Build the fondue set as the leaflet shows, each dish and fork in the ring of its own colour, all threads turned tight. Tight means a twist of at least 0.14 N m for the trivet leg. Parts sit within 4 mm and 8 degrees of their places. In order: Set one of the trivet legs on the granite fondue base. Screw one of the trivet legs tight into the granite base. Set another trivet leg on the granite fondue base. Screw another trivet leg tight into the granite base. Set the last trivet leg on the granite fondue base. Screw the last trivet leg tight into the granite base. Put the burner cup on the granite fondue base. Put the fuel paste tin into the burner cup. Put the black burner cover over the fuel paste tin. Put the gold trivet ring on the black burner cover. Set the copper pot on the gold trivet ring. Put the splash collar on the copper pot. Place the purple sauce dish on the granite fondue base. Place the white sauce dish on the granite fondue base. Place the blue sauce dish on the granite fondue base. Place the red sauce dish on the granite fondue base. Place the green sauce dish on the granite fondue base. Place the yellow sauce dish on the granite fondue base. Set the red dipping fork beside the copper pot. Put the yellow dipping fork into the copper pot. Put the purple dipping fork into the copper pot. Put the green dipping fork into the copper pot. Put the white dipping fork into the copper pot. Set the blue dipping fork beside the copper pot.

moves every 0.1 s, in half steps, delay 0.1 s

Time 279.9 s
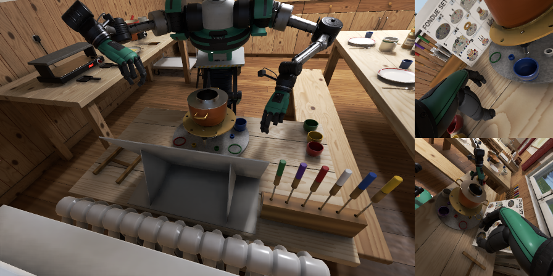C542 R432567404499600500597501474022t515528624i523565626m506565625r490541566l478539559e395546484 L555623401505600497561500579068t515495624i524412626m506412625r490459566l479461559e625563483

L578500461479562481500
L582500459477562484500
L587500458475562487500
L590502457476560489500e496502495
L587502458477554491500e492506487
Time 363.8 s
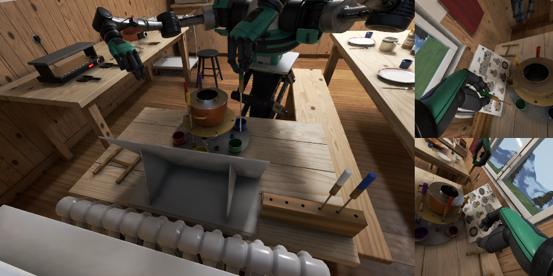C542 R431567414516597480562474426022t515528624i523565626m506565625r490541566l478539559e448547508 L512551378501600500593499538006t515464625i524442625m506444626r490460563l479460557e611529398

L427512525499518502500
L455518515499510502500
L479516505499506502500
L493508503
hold
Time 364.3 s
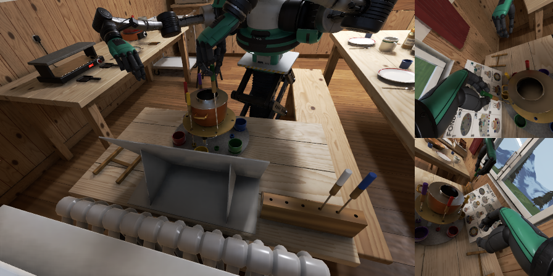C542 R431567414517597480562474426022t515528624i523565626m506565625r490541566l478539559e448547508 L498554382501600500597499525006t515464625i524442625m506444626r490460563l479460557e601530398

hold
hold
hold
L503504507501500503500
L505510513499500504500
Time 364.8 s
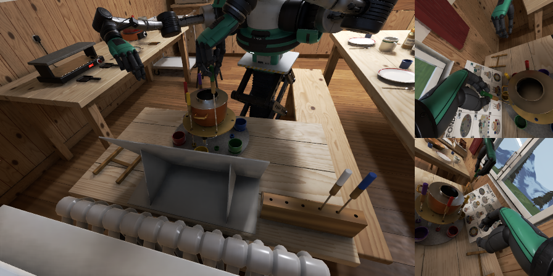C542 R431567414517597480562474426022t515528624i523565626m506565625r490541566l478539559e448547508 L498554383500600500597500526006t515464625i524442625m506444626r490460563l479460557e602530398

L505516513499500504500
L502520508
L501520503499500502500
L502516501
L502510501
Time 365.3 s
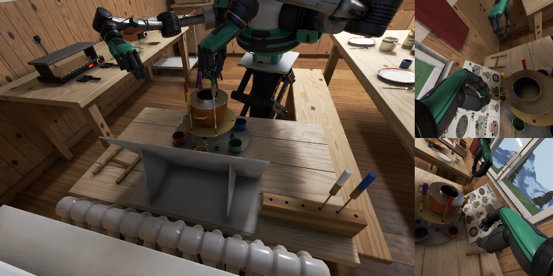C542 R431567414517597480562474426022t515528624i523565626m506565625r490541566l478539559e448547508 L499558385497600499597503526005t515463625i524442625m506444625r490460563l479460557e605533398

hold
L500502500
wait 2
L500496500
L500490500
L500486500
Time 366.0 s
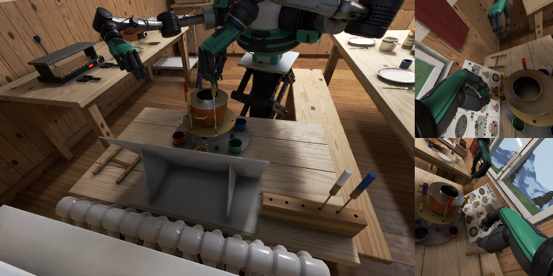C542 R432567414517597480562474426022t515528624i523565626m506565625r490541566l478539559e448547508 L499559385497600499597503526005t515463625i524442625m506445625r490460563l479460557e605533398

L500486500
hold
hold
hold
hold
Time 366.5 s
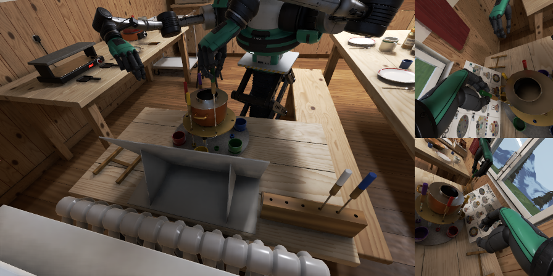C542 R431567414517597480562474426022t515528624i523565626m506565625r490541566l478539559e448547508 L499557385497600499597503526005t515463625i524442625m506445625r490460563l479460557e605532398

hold
L500506500
L499512497
L499518497
L501518498
hold
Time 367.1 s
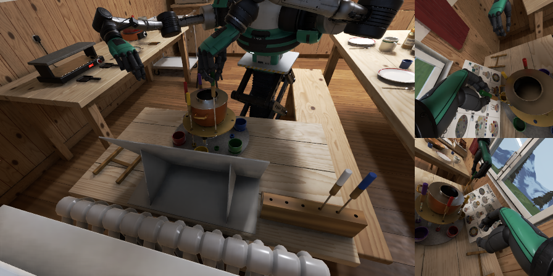C542 R431567414517597480562474426022t515528624i523565626m506565625r490541566l478539559e448547508 L498561384497600499597503526005t515463625i524442625m506445625r490460563l479460557e605534398

L502502501
hold
hold
hold
L500510500e504494501
L499520502e503500499
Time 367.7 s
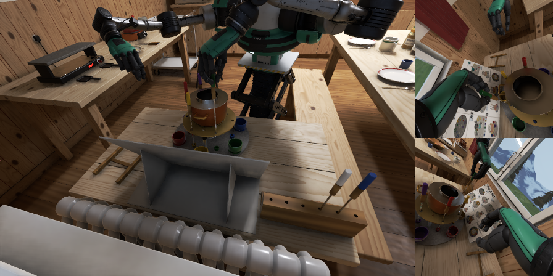C542 R431567414517597480562474426022t515528624i523565626m506565625r490541566l478539559e448547508 L499561384497600499597503526005t515463625i524442625m506445625r490460563l479460557e605534398

L501534503
L502546501
L502552501
L500552500
L500540500
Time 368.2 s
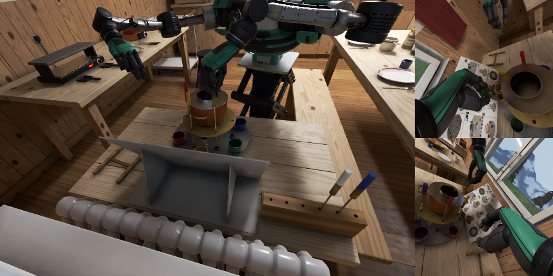C542 R432567414517597480562474426022t515528624i523565626m506565625r490541566l478539559e448547508 L499570384497600499597503526005t515463625i524442625m506445625r490460563l479460557e606537397

L501528503
L501512503
hold
hold
hold
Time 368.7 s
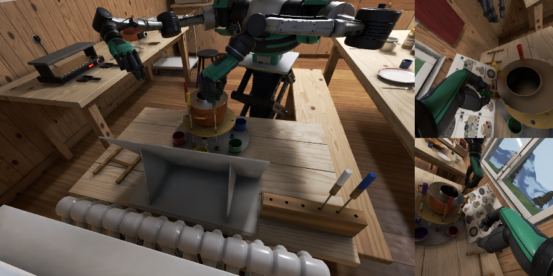C542 R431567414517597480562474426022t515528624i523565626m506565625r490541566l478539559e448547508 L498577384497600499597503526005t515463625i524442625m506445625r490460563l479460557e607540397

hold
L500504500
L498510499
L500516500
L500516500
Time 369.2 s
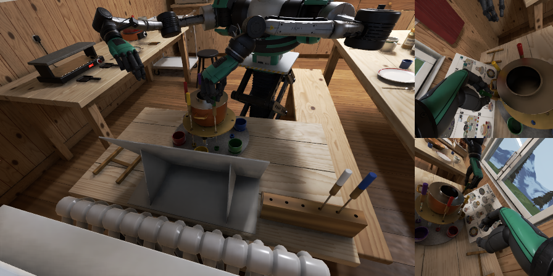C542 R432567414517597480562474426022t515528624i523565626m506565625r490541566l478539559e448547508 L498578384497600499597503526005t515463625i524442625m506445625r490460563l479460557e607540397

L502516501
L500514500
hold
L500502500
hold
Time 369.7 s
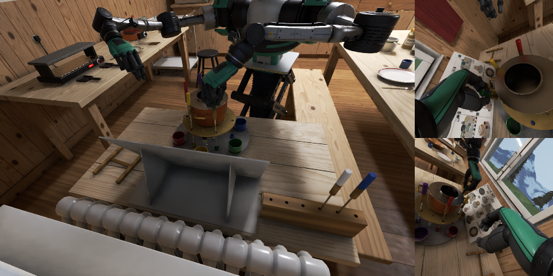C542 R431567414517597480562474426022t515528624i523565626m506565625r490541566l478539559e448547508 L498582384497600499597503526005t515463625i524442625m506445625r490460563l479460557e607542397

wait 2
Lt500498500i500501500m501500500
Lt500499500i500501500m500501500
Lt500501500i500499500m500499500
Lt500502500i500498500m499498500
Lt500503500i500497500m500497500
Lt500503500i500497500m500497500
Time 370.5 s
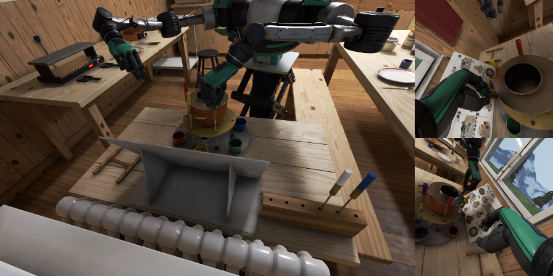C542 R431567414517597480562474426022t515528624i523565626m506565625r490541566l478539559e448547508 L498582384497600499597503526008t515465625i524441626m506443625r490460563l479460557e607542397

Lt500505500i500496500m500494500r500500501l500500501
Lm500495500r500500502
Ll500500502
Lr500500502
hold
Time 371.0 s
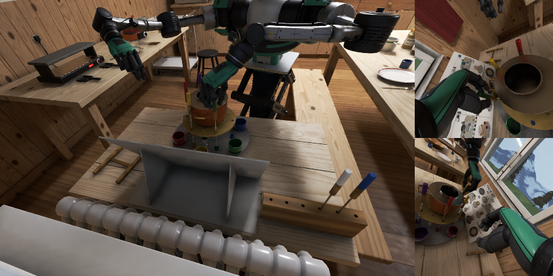C542 R431567414517597480562474426022t515528624i523565626m506565625r490541566l478539559e448547508 L498582384497600499597503526019t515470625i524436626m506437626r490460565l478460558e607542397

Ll500501501
L502490501
L500472500e502484501
L503452495500498500500t500502500i499498500m501498500e499476502
L508436491500496500500e499474502
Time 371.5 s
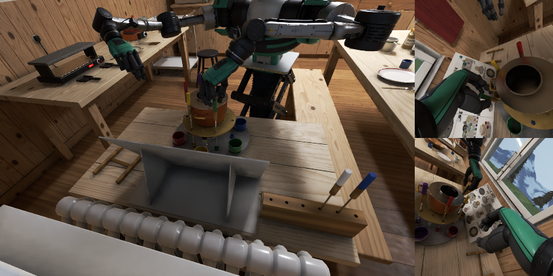C542 R432567414517597480562474426022t515528624i523565626m506565625r490541566l478539559e448547508 L498578384497600499597503526019t515470625i524436626m506436626r490460566l478461560e607541397

L528438470500490500500m500498500e513478502
L554456435501482498500e537486503
L577476409501476498500e553494505
L586490399501470498500e554500506
L588496400501466498500e547500506
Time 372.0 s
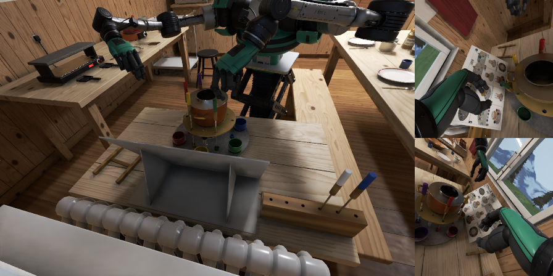C542 R432567414517597480562474426022t515528624i523565626m506565625r490541566l478539559e448548508 L513567367498600499591502542023t515472625i523434626m506434626r490460566l478461560e616536398

L586494399501462498500e543500508
L586494399502462497500e530498506
L587494397502460497500e523496506
L587496397501460498500e517496504
L587496397499460497500
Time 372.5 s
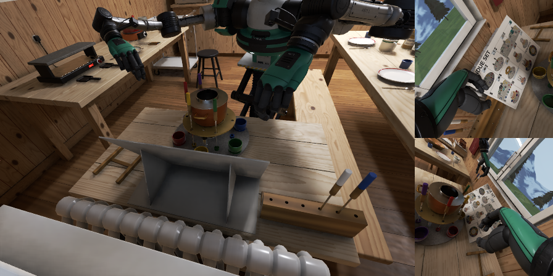C542 R431567414517597480562474426022t515528624i523565626m506565625r490541566l478539559e448547508 L535566341499600501571500571023t515472625i523434626m506434626r490460566l478461560e624536399

L586498399499462497500
L586500399499464497500
L583504404501470498500
L576508411501476498500
L559514431498482499500
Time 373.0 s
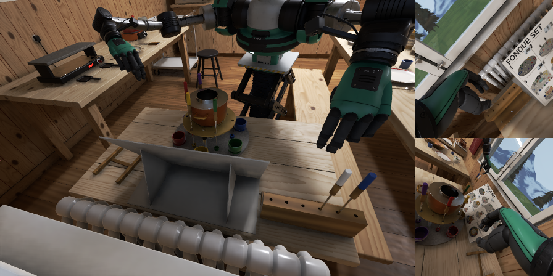C542 R432567414516597480562474426022t515528624i523565626m506565625r490541566l478539559e448547508 L555566318500600503549497587023t515472625i523434626m506434626r490460566l478461560e623536399

L538520456498488499500
L519516476e496498502
L506508492
hold
hold
